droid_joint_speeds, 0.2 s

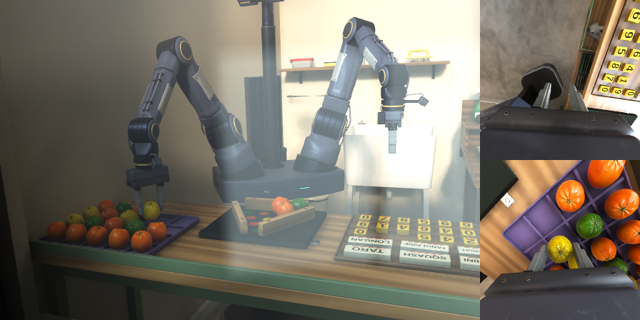R joints 25 23 -14 99 -14 47 -54, 383 -470 70, 0 0 -100, 43 -91 0, 51. L joints -27 7 -32 111 -18 62 65, 375 281 183, 0 0 -100, 88 -47 0, 36. Torso joints 532. Base. Camera 1615 -421 443, -97 17 -20, 18 98 -5

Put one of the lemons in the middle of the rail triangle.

[-0.39, -0.31, 0.19, 0.28, -0.26, 0.20, -0.16, 0.57, 0.00, 0.00, 0.00, 0.00, 0.00, 0.00, 0.00, 0.67, 0.000, 0.000, 0.000, 0.00]
